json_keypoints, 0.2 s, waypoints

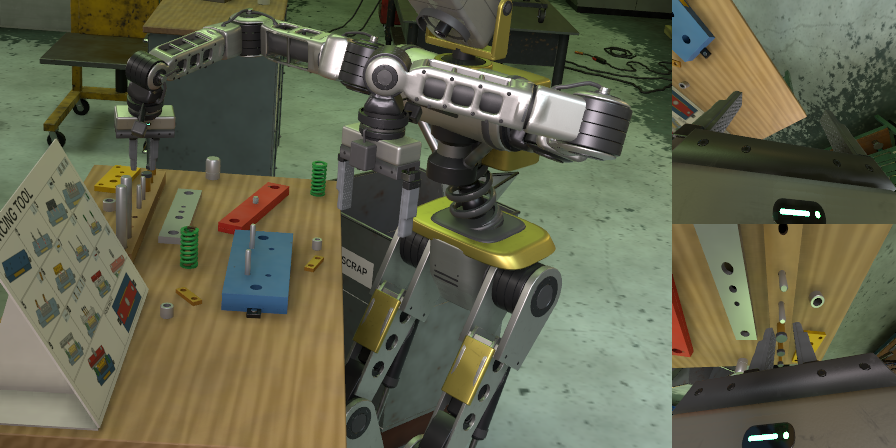R 350 -520 104, -12 -23 -97, 88 -48 0, 26. L 446 195 265, 0 0 -100, 0 100 0, 110. Base. Camera 1494 1148 833, -66 -65 -38, -72 69 7
{"right": {"points": [364.3, -492.8, 220.2, 329.5, -509.3, 104.3, 369.5, -531.0, 104.3]}, "left": {"points": [446.5, 194.6, 384.7, 446.3, 259.5, 264.7, 446.5, 129.5, 264.8]}, "base": [0.0, 0.0, 0.000]}

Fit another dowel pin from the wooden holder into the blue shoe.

{"right": {"points": [364.5, -491.9, 206.3, 329.6, -508.3, 90.3, 369.7, -530.0, 90.3]}, "left": {"points": [446.5, 194.6, 384.7, 446.3, 259.6, 264.6, 446.5, 129.6, 264.7]}}
